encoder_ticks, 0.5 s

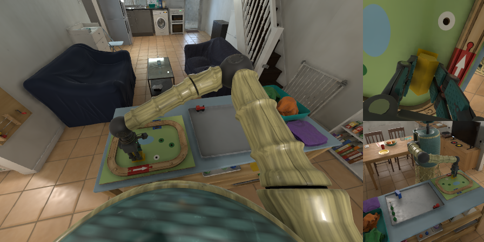R joints 102 -4 73 114 -86 -69 10, 419 275 59, 1 1 -100, -96 -27 -1, 34. Torso joints 573. Base. Camera 130 7 661, 68 6 -74, 9 -100 0
3209,2001,2882,3344,1064,1263,2165,34,573,0,0,2048

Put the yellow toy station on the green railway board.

3205,1998,2873,3342,1057,1270,2168,0,573,0,0,2048
